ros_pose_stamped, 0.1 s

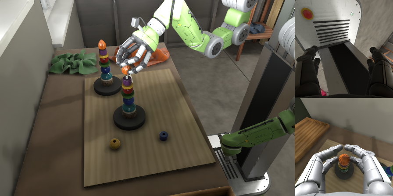R 592 59 1074, 72 35 -60, 45 -90 0, 2, tips 18 -10 145, 18 9 145, -18 22 146, -18 -21 146. L 88 67 508, -33 -46 -82, 4 -88 48, 126, tips 18 74 147, 18 -74 147, -18 -74 147, -18 74 147. Base. Camera 624 698 1489, -13 -74 -66, -99 17 0
right_pose: {position: {x: 0.5922, y: 0.0590, z: 1.0737}, orientation: {x: -0.871, y: -0.206, z: -0.435, w: 0.101}}
right_gripper: {position: 0.0022}
right_thumb: {thumb_x: 0.0184, thumb_y: -0.0095, thumb_z: 0.1449}
right_index: {index_x: 0.0184, index_y: 0.0086, index_z: 0.1448}
right_middle: {middle_x: -0.0184, middle_y: 0.0221, middle_z: 0.1463}
right_ring: {ring_x: -0.0184, ring_y: -0.0212, ring_z: 0.1465}
left_pose: {position: {x: 0.0882, y: 0.0671, z: 0.5075}, orientation: {x: 0.955, y: -0.024, z: -0.166, w: 0.245}}
left_gripper: {position: 0.1261}
left_thumb: {thumb_x: 0.0184, thumb_y: 0.0740, thumb_z: 0.1466}
left_index: {index_x: 0.0184, index_y: -0.0741, index_z: 0.1465}
left_middle: {middle_x: -0.0184, middle_y: -0.0741, middle_z: 0.1465}
left_ring: {ring_x: -0.0184, ring_y: 0.0741, ring_z: 0.1465}
base: {forward: 0.0000, left: 0.0000, turn_left: 0.000}

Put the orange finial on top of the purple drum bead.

right_pose: {position: {x: 0.5930, y: 0.0611, z: 1.0724}, orientation: {x: -0.870, y: -0.206, z: -0.436, w: 0.102}}
right_gripper: {position: 0.0000}
right_thumb: {thumb_x: 0.0184, thumb_y: -0.0048, thumb_z: 0.1430}
right_index: {index_x: 0.0184, index_y: 0.0008, index_z: 0.1419}
right_middle: {middle_x: -0.0184, middle_y: 0.0082, middle_z: 0.1424}
right_ring: {ring_x: -0.0184, ring_y: -0.0073, ring_z: 0.1425}
left_pose: {position: {x: 0.0881, y: 0.0669, z: 0.5076}, orientation: {x: 0.955, y: -0.024, z: -0.166, w: 0.245}}
